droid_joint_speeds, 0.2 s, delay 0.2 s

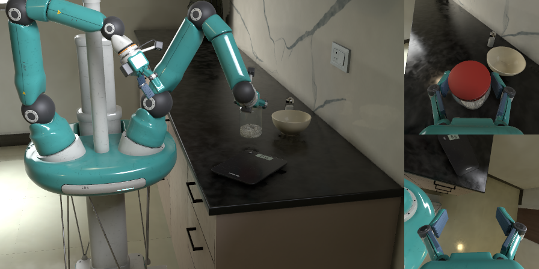R joints -66 14 111 -19 39 147, 283 173 277, 31 50 -81, 87 19 45, 96. L joints 50 3 131 -72 84 -30, 52 541 149, -81 37 -45, 43 90 -5, 78. Torso joints 509. Camera 1849 3 770, -91 18 -37, 19 98 0

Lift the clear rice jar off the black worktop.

[-0.01, -0.01, 0.01, 0.00, 0.00, 0.01, 0.00, 0.05, 0.11, 0.05, -0.06, -0.08, 0.14, 0.29, 0.000]
